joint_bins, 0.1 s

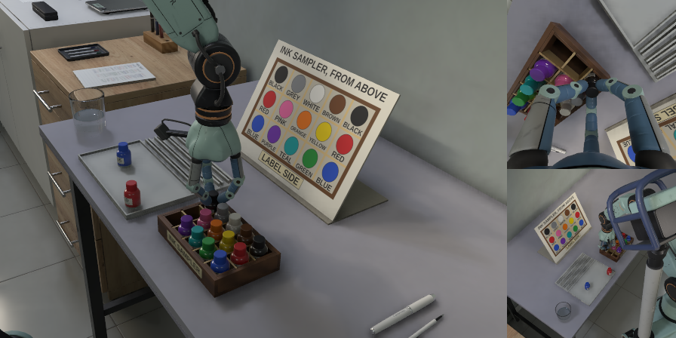R joints -8 42 96 -2 33 -34, 503 78 812, 0 0 -100, 72 70 0, 15, tips 0 -15 146, 14 8 146, -13 7 146. Torso joints 274. Base. Camera 479 -731 1343, 10 86 -51, 100 -9 4

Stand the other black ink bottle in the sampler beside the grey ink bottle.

128 129 128 128 128 128 1 128 128 128 128 128 128 128 128 128 128 128 128 128
